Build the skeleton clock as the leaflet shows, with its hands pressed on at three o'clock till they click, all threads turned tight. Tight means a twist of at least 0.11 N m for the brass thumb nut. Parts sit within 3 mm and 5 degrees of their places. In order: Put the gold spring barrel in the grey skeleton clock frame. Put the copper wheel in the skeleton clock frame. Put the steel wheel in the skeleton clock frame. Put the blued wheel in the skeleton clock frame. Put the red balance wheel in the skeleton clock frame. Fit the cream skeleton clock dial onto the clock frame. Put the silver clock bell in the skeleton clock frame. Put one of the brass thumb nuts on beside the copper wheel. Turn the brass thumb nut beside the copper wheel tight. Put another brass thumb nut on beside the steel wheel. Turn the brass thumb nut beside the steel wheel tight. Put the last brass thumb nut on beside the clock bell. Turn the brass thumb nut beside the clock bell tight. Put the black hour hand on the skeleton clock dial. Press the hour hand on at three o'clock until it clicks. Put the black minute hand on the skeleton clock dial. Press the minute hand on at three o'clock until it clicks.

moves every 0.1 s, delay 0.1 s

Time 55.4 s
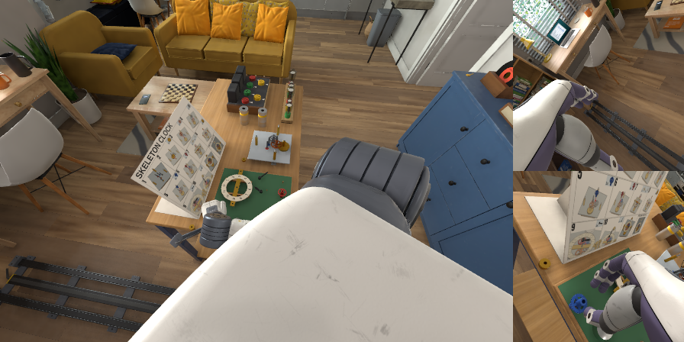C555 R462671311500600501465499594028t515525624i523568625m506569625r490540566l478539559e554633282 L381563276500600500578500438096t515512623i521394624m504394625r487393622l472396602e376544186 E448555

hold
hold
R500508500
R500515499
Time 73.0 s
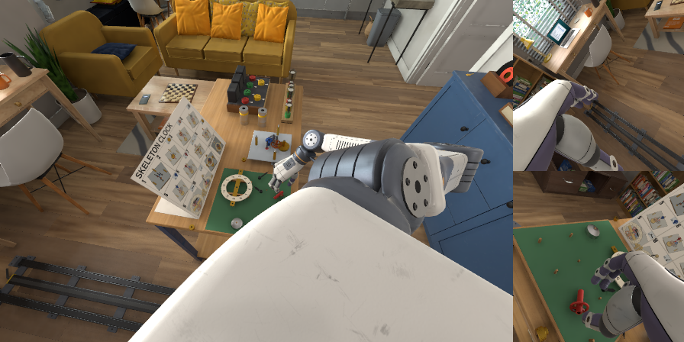C555 R526670348498600498407497464044t515518625i524576626m507577626r490540566l479539560e600587311 L381563276500600500578500438096t515512623i521394624m504394625r487393622l472396602e376544186 E448555

R500501503498519502500
R500502502498519501500
R500502502498518501500
R500502501498518501500e504501487
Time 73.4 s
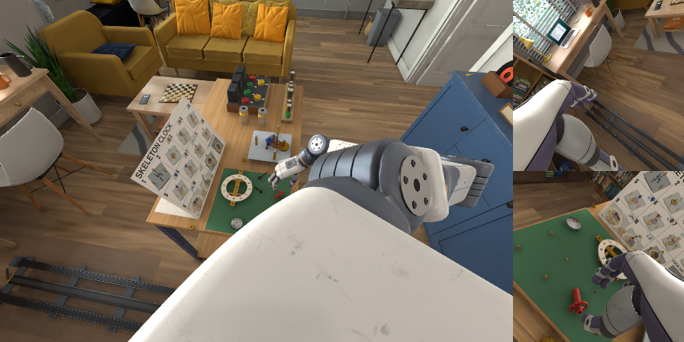C555 R526671349495600496401495489046t515516624i523577626m507577626r490540566l479539560e602589304 L381563276500600500578500438096t515512623i521394624m504394625r487393622l472396602e376544186 E448555

R500503501498518502500
R500504501498518501500
R500503501497518501500
R500503500497518501500
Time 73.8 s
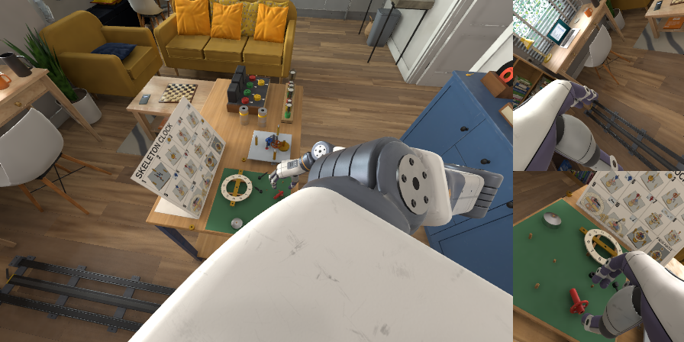C555 R526672349492600495401493515046t515516624i523577626m507577626r490540566l479539560e604590299 L381563276500600500578500438096t515512623i521394624m504394625r487393622l472396602e376544186 E448555

R500503500497518501500
R500503500497518501500e501505485
R500503501497518501500e498511480
R500503501497518501500
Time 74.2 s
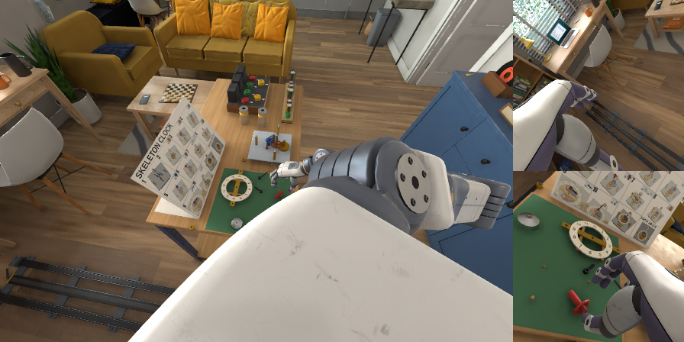C555 R526673349489599492408493540046t515516624i523577626m507577626r490540566l479539560e605591294 L381563276500600500578500438096t515512623i521394624m504394625r487393622l472396602e376544186 E448555

R500503500497518500500
R501503500497518500500
R501503501496518500500
R501503501496519500500
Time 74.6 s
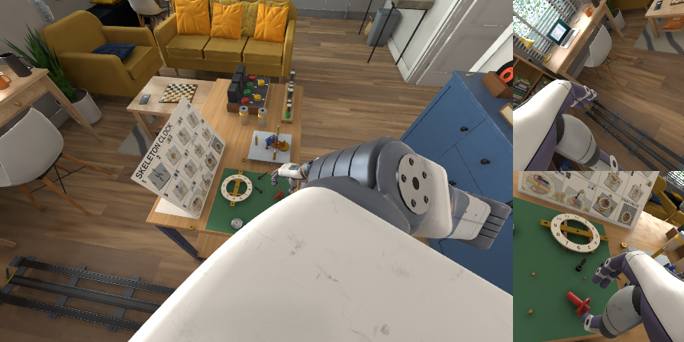C555 R526675349486599491421495562046t515516624i523577626m507577626r490540566l479539560e603595286 L381563276500600500578500438096t515512623i521394624m504394625r487393622l472396602e376544186 E448555

R500503500496518500500
R500504499496518500500
R500503500496517500500
R500502500497511500500
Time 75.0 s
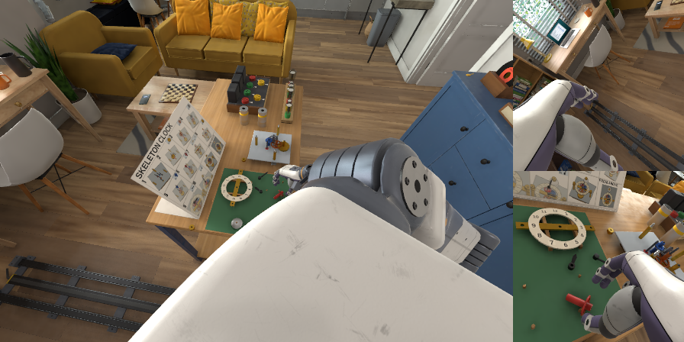C555 R526676349484598489440499580046t515516624i523577626m507577626r490540566l479539560e599603276 L381563276500600500578500438096t515512623i521394624m504394625r487393622l472396602e376544186 E448555

hold
hold
R500500501500500500500
Rt500497500i500505500m499495498
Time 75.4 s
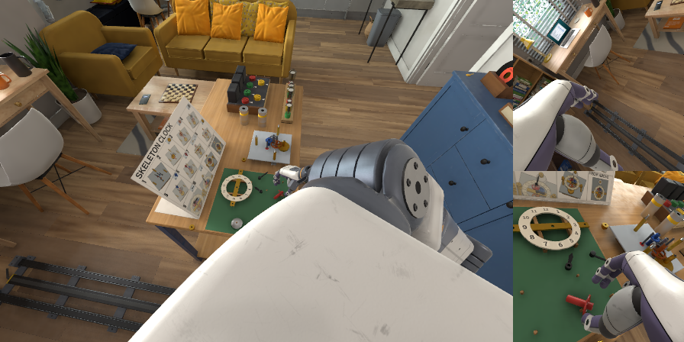C555 R526676349483598488445500584046t515516624i523577626m507577626r490540566l479539560e596607272 L381563276500600500578500438096t515512623i521394624m504394625r487393622l472396602e376544186 E448555

Rt500488501i497514501m498480487
Rt500479500i495522499m499472471
Rt500477498i494522497m501474459
Rt500483498i494514497m502487465
